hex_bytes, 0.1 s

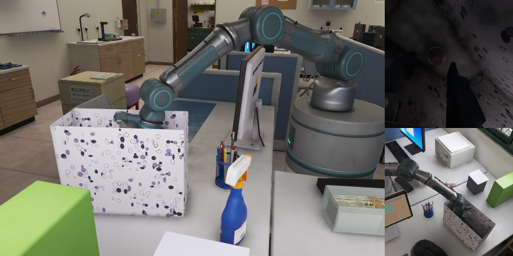R -161 446 742, -27 96 -5, -83 -25 -49, 66. Camera 543, 0 37 93, 100 -1 0

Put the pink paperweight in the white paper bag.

7F983C6EC7D4808811452
